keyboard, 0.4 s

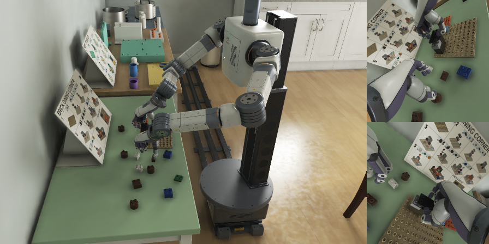R -160 843 1267, 0 100 -4, -100 0 -7, 16, tips 16 25 107, 17 68 107, 6 45 62, -10 43 56, -22 42 51. L -123 850 1097, 0 100 0, 71 0 -70, 53, tips 15 -13 124, 23 -81 125, 6 -81 125, -10 -40 66, -21 -39 59. Base. Camera 918, 1 53 85, 100 -3 0

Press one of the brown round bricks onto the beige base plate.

R> d1 f2 s2 x16 L> d8 f19 s33 e8 x1
